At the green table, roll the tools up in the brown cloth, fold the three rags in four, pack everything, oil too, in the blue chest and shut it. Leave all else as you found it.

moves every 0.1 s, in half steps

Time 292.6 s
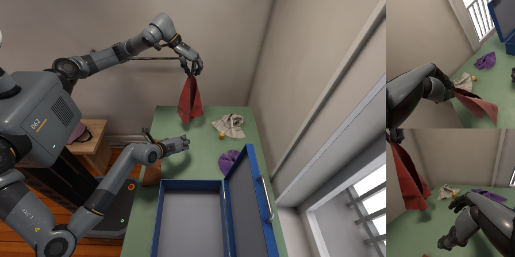C549 R475674384490571570599500514077t517500624i528593625m506594625r483593621e400656276 L494622437500600500402500521002t516454623i524446626m506426624r485426621e405619484

hold
hold
hold
hold
hold
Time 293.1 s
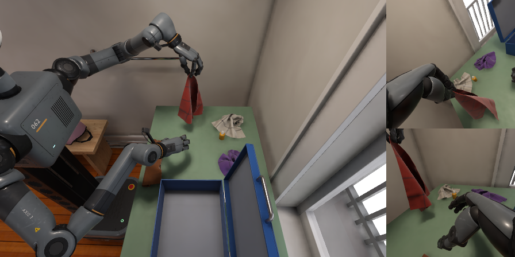C549 R475674384490571570599500514077t517500624i528593625m506594625r483593621e400656276 L494622437500600500402500521002t516454623i524446626m506426624r485426621e405619484

hold
hold
hold
hold
hold
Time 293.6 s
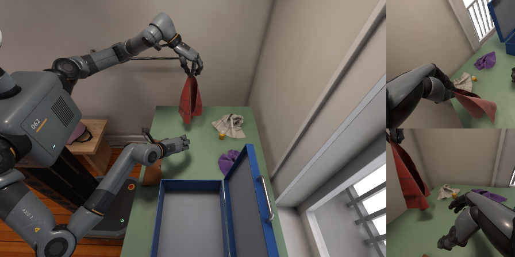C549 R475674384490571570599500514077t517500624i528593625m506594625r483593621e400656276 L494622437500600500402500521002t516454623i524446626m506426624r485426621e405619484

hold
hold
hold
hold
hold
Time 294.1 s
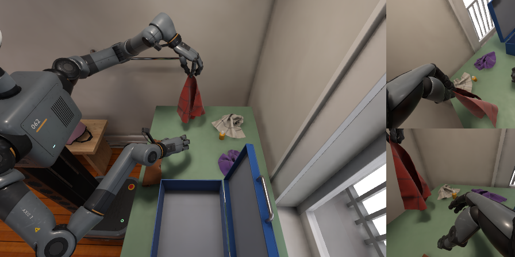C549 R475674384490571570599500514077t517500624i528593625m506594625r483593621e400656276 L494622437500600500402500521002t516454623i524446626m506426624r485426621e405619484

hold
hold
hold
hold
hold
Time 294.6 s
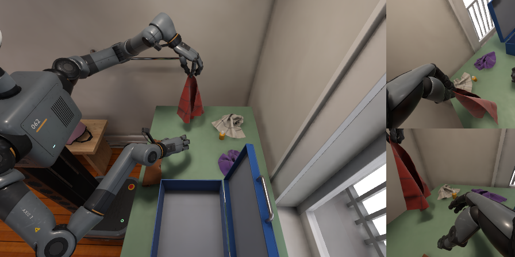C549 R475674384490571570599500514077t517500624i528593625m506594625r483593621e400656276 L494622437500600500402500521002t516454623i524446626m506426624r485426621e405619484

hold
hold
hold
hold
hold
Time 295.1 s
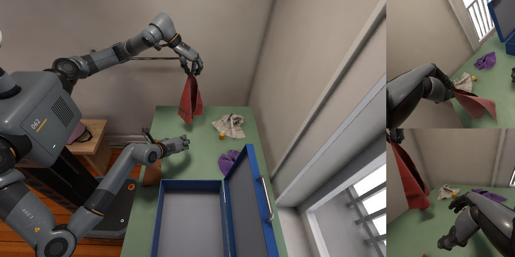C549 R475674384490571570599500514077t517500624i528593625m506594625r483593621e400656276 L494622437500600500402500521002t516454623i524446626m506426624r485426621e405619484

hold
hold
hold
hold
hold
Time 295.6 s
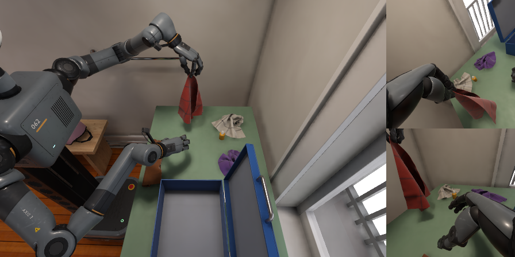C549 R475674384490571570599500514077t517500624i528593625m506594625r483593621e400656276 L494622437500600500402500521002t516454623i524446626m506426624r485426621e405619484

hold
hold
hold
hold
hold
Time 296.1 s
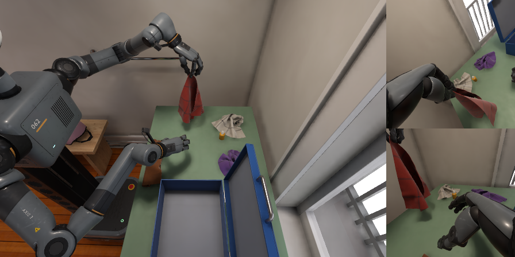C549 R475674384490571570599500514077t517500624i528593625m506594625r483593621e400656276 L494622437500600500402500521002t516454623i524446626m506426624r485426621e405619484

hold
hold
hold
hold
hold
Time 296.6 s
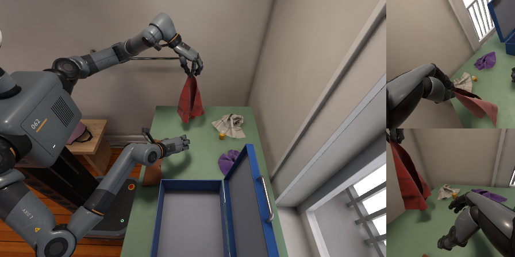C549 R475674384490571570599500514077t517500624i528593625m506594625r483593621e400656276 L494622437500600500402500521002t516454623i524446626m506426624r485426621e405619484

hold
hold
hold
hold
hold
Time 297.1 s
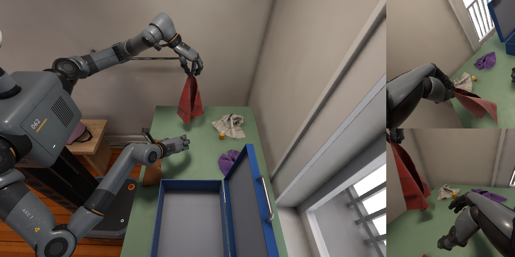C549 R475674384490571570599500514077t517500624i528593625m506594625r483593621e400656276 L494622437500600500402500521002t516454623i524446626m506426624r485426621e405619484

hold
hold
hold
hold
hold
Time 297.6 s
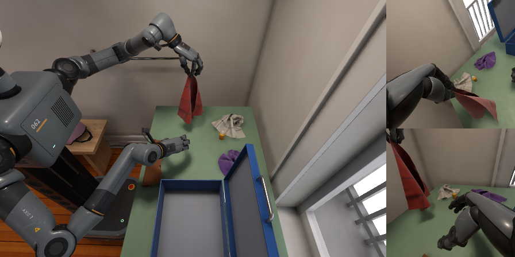C549 R475674384490571570599500514077t517500624i528593625m506594625r483593621e400656276 L494622437500600500402500521002t516454623i524446626m506426624r485426621e405619484

hold
hold
hold
hold
hold
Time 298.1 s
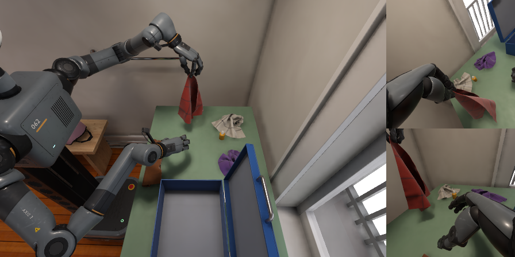C549 R475674384490571570599500514077t517500624i528593625m506594625r483593621e400656276 L494622437500600500402500521002t516454623i524446626m506426624r485426621e405619484

hold
hold
hold
hold
hold
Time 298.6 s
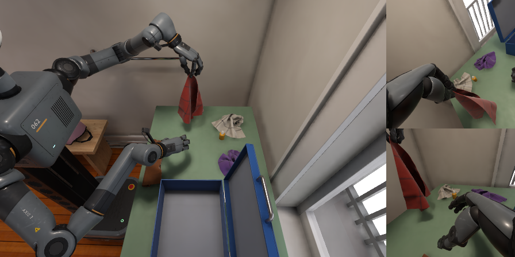C549 R475674384490571570599500514077t517500624i528593625m506594625r483593621e400656276 L494622437500600500402500521002t516454623i524446626m506426624r485426621e405619484

hold
hold
hold
hold
hold
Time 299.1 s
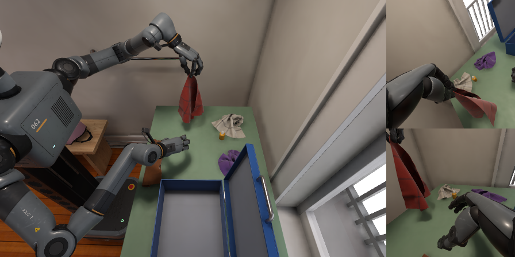C549 R475674384490571570599500514077t517500624i528593625m506594625r483593621e400656276 L494622437500600500402500521002t516454623i524446626m506426624r485426621e405619484

hold
hold
hold
hold
hold
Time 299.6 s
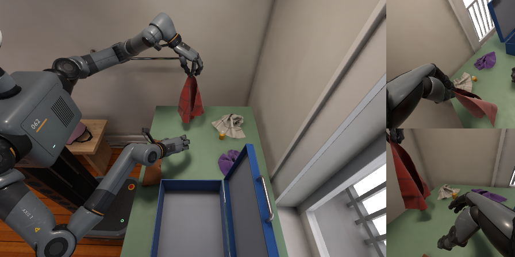C549 R475674384490571570599500514077t517500624i528593625m506594625r483593621e400656276 L494622437500600500402500521002t516454623i524446626m506426624r485426621e405619484

hold
hold
hold
hold
hold
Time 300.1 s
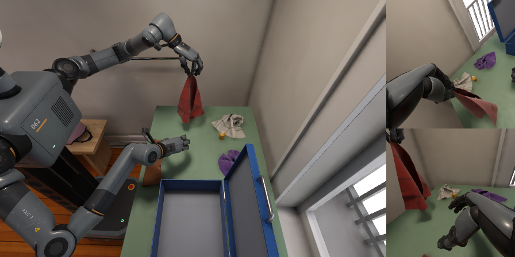C549 R475674384490571570599500514077t517500624i528593625m506594625r483593621e400656276 L494622437500600500402500521002t516454623i524446626m506426624r485426621e405619484

hold
hold
hold
hold
hold
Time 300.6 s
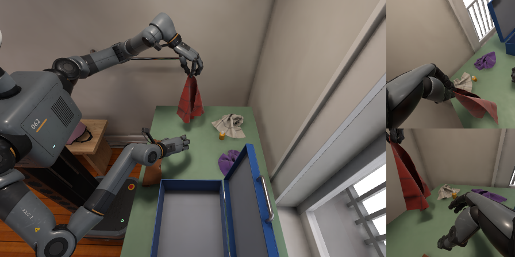C549 R475674384490571570599500514077t517500624i528593625m506594625r483593621e400656276 L494622437500600500402500521002t516454623i524446626m506426624r485426621e405619484

hold
hold
hold
hold
hold
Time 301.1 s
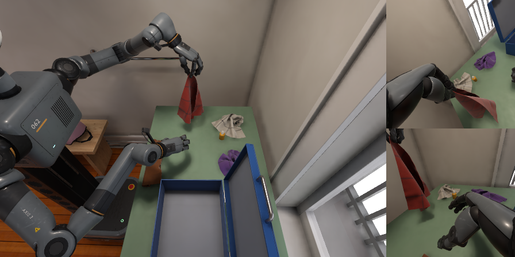C549 R475674384490571570599500514077t517500624i528593625m506594625r483593621e400656276 L494622437500600500402500521002t516454623i524446626m506426624r485426621e405619484

hold
hold
hold
hold
hold
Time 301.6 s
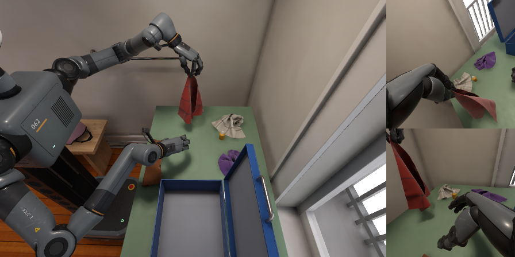C549 R475674384490571570599500514077t517500624i528593625m506594625r483593621e400656276 L494622437500600500402500521002t516454623i524446626m506426624r485426621e405619484

hold
hold
hold
hold
hold
hold
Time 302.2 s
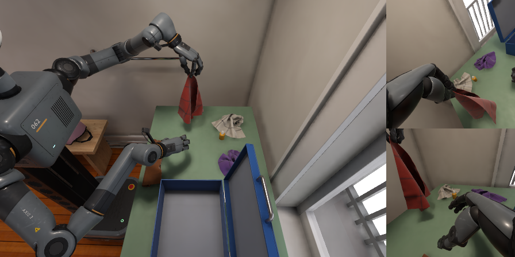C549 R475674384490571570599500514077t517500624i528593625m506594625r483593621e400656276 L494622437500600500402500521002t516454623i524446626m506426624r485426621e405619484

hold
hold
hold
hold
hold
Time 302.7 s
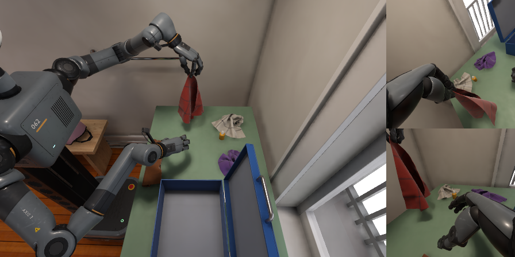C549 R475674384490571570599500514077t517500624i528593625m506594625r483593621e400656276 L494622437500600500402500521002t516454623i524446626m506426624r485426621e405619484

hold
hold
hold
hold
hold
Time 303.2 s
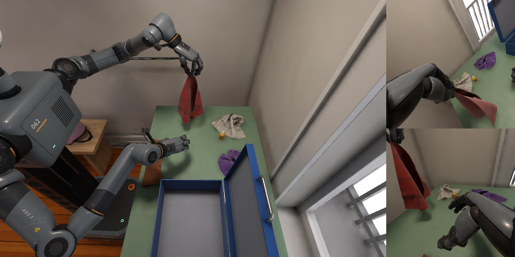C549 R475674384490571570599500514077t517500624i528593625m506594625r483593621e400656276 L494622437500600500402500521002t516454623i524446626m506426624r485426621e405619484

hold
hold
hold
hold
hold
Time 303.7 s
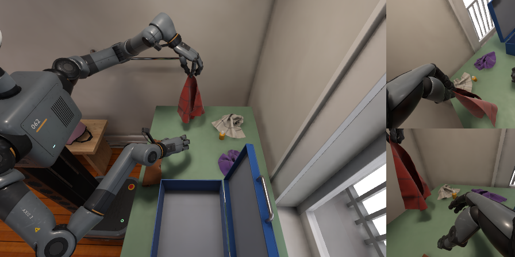C549 R475674384490571570599500514077t517500624i528593625m506594625r483593621e400656276 L494622437500600500402500521002t516454623i524446626m506426624r485426621e405619484

hold
hold
hold
hold
hold
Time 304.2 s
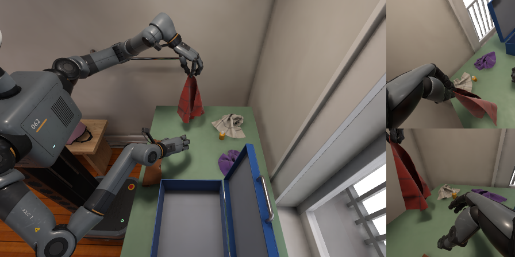C549 R475674384490571570599500514077t517500624i528593625m506594625r483593621e400656276 L494622437500600500402500521002t516454623i524446626m506426624r485426621e405619484

hold
hold
hold
hold
hold
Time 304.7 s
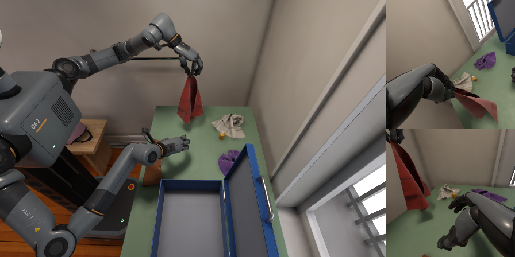C549 R475674384490571570599500514077t517500624i528593625m506594625r483593621e400656276 L494622437500600500402500521002t516454623i524446626m506426624r485426621e405619484

hold
hold
hold
hold
hold
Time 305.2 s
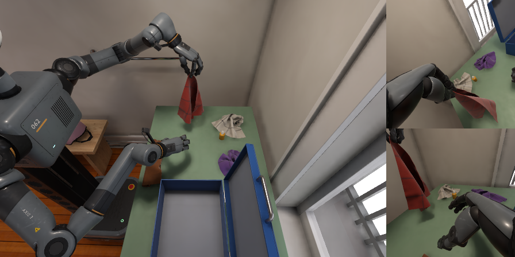C549 R475674384490571570599500514077t517500624i528593625m506594625r483593621e400656276 L494622437500600500402500521002t516454623i524446626m506426624r485426621e405619484

hold
hold
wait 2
Rt500502500i500499500m500498500r500499500 L500500500500498500500
R500500500502502499500t500507500i499493500m500493500r501494500
R499498498502504499500t500512500i499488500m500488500r501489500 L500498497498496501500
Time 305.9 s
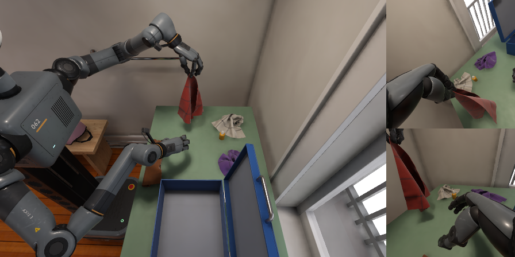C549 R475675384491570571599500513068t517504624i527588625m506589625r484589621e400656277 L494622437500600500402500520002t516454623i524446626m506426624r485426621e405619484

R499498498503506500500t500512500i499489500m500488500r501489500 L500498497497494500500
R499498498501508502500t500501500i500500499m500499500r501494500 L500498497497490500500
R498498501501508502500t500505500i500498500m500499500r500495500 L500498497496488501500
R498496501503510500500t501500500i500497500m500497500r500498500 L502498496496488501500
R497498500504512499500t500504500i499495500m500495500r500498500 L502498496494486499500
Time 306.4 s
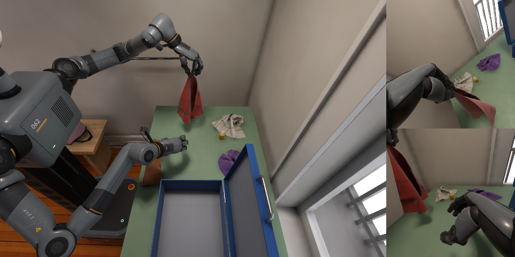C549 R475674384496569573600500505051t517513624i527580625m506580625r485579621e398659278 L495621436500600497401500510002t516454623i524446626m506426624r485426621e406619484

R497498500504514499500i500498500m500499500 L501498494494482499500
R497494500504516499500t500511499i500495500m500498500 L501498494494480499500
R497496500503516500500t500500499i500499500m500499500 L502498496493482501500
R497496500503516500500t500506499i500496499m500496499 L502496496493482501500e502496499
R498496501504516499500t500497500i500501500m500499500 L503496495494480499500
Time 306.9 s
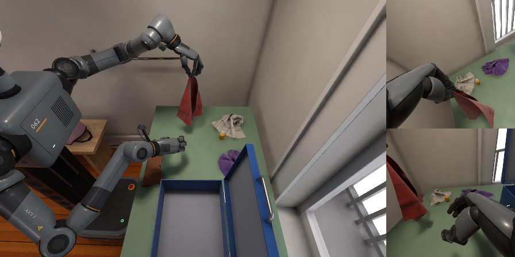C549 R475672384507566575600500491040t517519623i526575624m506577624r485578621e393665282 L495621434500600490400500492002t515454623i524446626m506426624r485426621e406619483

R498496501504516499500 L502496493494480499500
R497498500504516499500e487520516 L499498493493480498500
R497496500504516499500 L501498494493480498500
R497494500504516499500 L503498495493480498500
R498494501504516499500 L502496493493480498500
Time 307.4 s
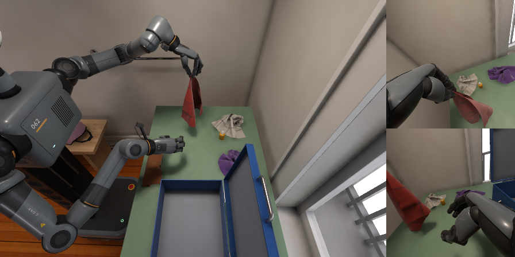C549 R475671384519563576597500476044t517517623i526577625m506577625r485578621e388670286 L496620432504599485404500474002t515454623i524446626m506426624r485426621e408620482

R498496501504518499500 L501498494494480499500
R497496500504518499500 L501496494494480499500
R496496501504516499500 L501496494495480497500
R497496503504516499500 L502498493495482497500
R498496501504516499500 L502498493495482497500
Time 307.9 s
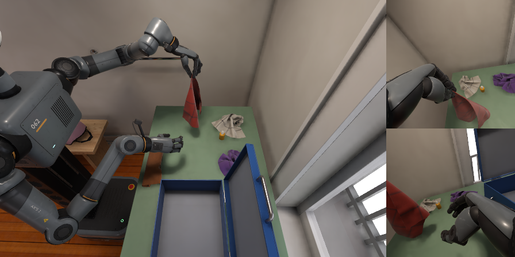C549 R475670384532559574592500461044t517516623i526577625m506577625r485578621e384675293 L496619431509598481410500457002t515454623i524445626m506426624r485426621e410620480

R498496501503516497500 L501496494495480497500
R497496500503516497500 L501496494493480495500
R496496501503516497500 L499498493495480497500
R497496503503516497500 L499498493495480497500
R498496501506516498500e493508519 L502498493495480497500
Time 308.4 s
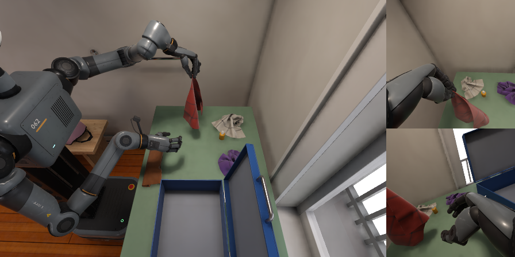C549 R474668384544556570585500447044t517516623i526577625m506577625r485578621e381678299 L497619429516596478420500440002t515454623i524445626m506426624r485426621e412621478

R498496501506516498500 L503498495495480497500e508496494
R498496501503516497500 L502496493495480497500
R498496501503516497500 L499496493495480494500e504486499
R496494501503518497500 L499498493495482494500e499478506
R497494503503518497500e501502517 L501498494496482495500
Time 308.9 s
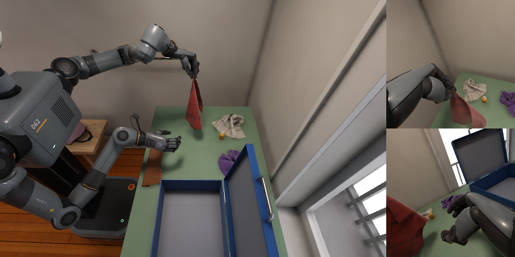C549 R474667384556552565576500435044t517516623i526577625m506577625r485578621e379680305 L497618427525594477432500427002t515454623i524445626m506426624r485426621e413619477

R498496501503516497500 L501496494496480495500e506484498
R500496500502516496500e511496507 L501498492496480495500e504478499
R498494501502516496500e515494506 L501498492496482495500e503476500
R498494501503514497500e515492506 L501496494495482494500e504478499
R497496503503512497500e514496504 L501498494496484495500
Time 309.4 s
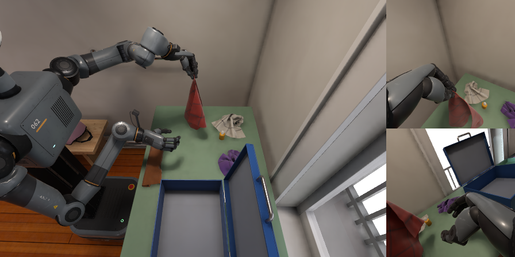C549 R474666384566549557566500425044t517516623i526577625m506577625r485578621e381679308 L498617425533592479446500416002t515454623i524445626m506426624r485426621e415613477

R498496501503512497500e515494503 L501498494497486497500e506486495
R498498501502510499500 L501498494497488497500
R498498501502508499500e509496505 L500498497497490497500e500484500
R498498501500506497500e507498505 L500498497499494498500
R500498500 L499498498499496498500e500484503
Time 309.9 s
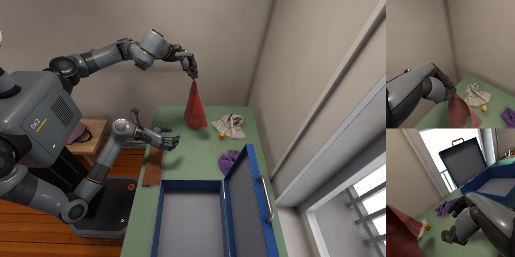C549 R474665385571546553560500420044t517516623i526577625m506577625r485578621e384678309 L498617424537591481454500411002t515454623i524445626m506426624r485426621e416610476

R500500500500502500500 L499500498499496498500e498486504
Le500492503
hold
hold
hold
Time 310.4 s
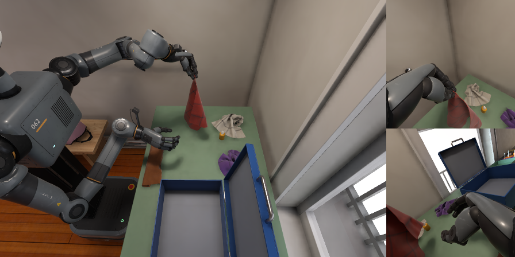C549 R474665385571547552559500419044t517516623i526577625m506577625r485578621e384678309 L498617424538591481455500411002t515454623i524445626m506426624r485426621e415608476

hold
hold
hold
hold
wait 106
L500500497e498492501
